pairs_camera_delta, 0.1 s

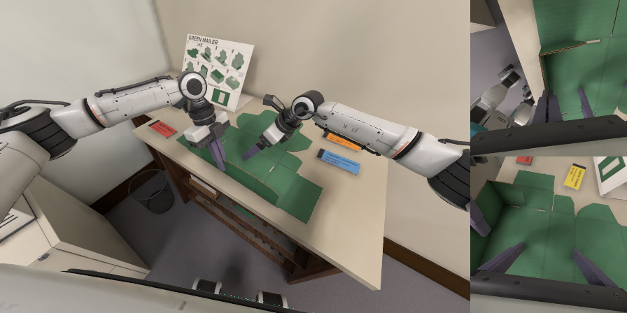R 78 -38 612, -40 35 85, 61 -59 53, 128. L -41 31 523, 24 77 59, 61 -59 53, 2. Base. Camera 447, 0 -67 -74

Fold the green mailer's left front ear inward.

R: position x=+2 y=-17 z=-20 rotation rx=-0.3 ry=+0.2 rz=+0.3 | L: position x=-1 y=+1 z=-1 rotation rx=-0.6 ry=-0.1 rz=+0.0 grip=-2 | base forward=+0 left=+0 turn_left=+0.0
